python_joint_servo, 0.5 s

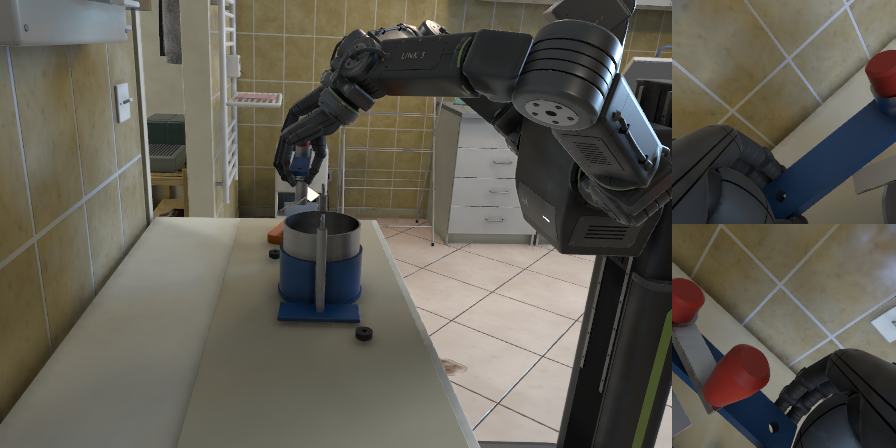R joints 130 23 -114 92 90 -69 67, 575 -62 1072, 2 -5 -100, 100 0 2, 26, tips 13 21 104, 18 59 105, 3 59 105, -11 55 102, -23 57 92. L joints 132 38 -119 100 90 -62 63, 574 144 1060, 2 -5 -100, -100 -1 -2, 13, tips 13 -27 103, 17 -55 105, 4 -52 105, -11 -49 102, -23 -52 92. Torso joints 625. Base. Camera 538 997 1275, -3 -95 -32, -100 1 4
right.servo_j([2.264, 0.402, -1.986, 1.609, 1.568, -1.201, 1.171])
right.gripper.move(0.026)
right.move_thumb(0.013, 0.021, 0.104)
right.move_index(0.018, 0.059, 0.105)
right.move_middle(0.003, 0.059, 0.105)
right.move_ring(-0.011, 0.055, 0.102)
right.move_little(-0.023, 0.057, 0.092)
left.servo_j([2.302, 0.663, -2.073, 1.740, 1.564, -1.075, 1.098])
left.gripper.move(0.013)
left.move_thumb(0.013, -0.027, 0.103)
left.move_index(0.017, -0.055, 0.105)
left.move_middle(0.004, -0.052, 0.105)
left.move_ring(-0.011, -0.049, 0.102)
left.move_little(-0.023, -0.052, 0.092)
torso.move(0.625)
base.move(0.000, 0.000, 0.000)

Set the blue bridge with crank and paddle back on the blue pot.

right.servo_j([2.288, 0.442, -2.063, 1.842, 1.492, -1.146, 1.372])
right.gripper.move(0.011)
right.move_thumb(0.014, 0.036, 0.100)
right.move_index(0.017, 0.051, 0.103)
right.move_middle(0.004, 0.053, 0.103)
left.servo_j([2.302, 0.737, -2.129, 1.965, 1.432, -1.047, 1.279])
left.gripper.move(0.001)
left.move_thumb(0.013, -0.028, 0.103)
left.move_index(0.017, -0.051, 0.104)
left.move_middle(0.004, -0.053, 0.105)
left.move_ring(-0.011, -0.050, 0.102)
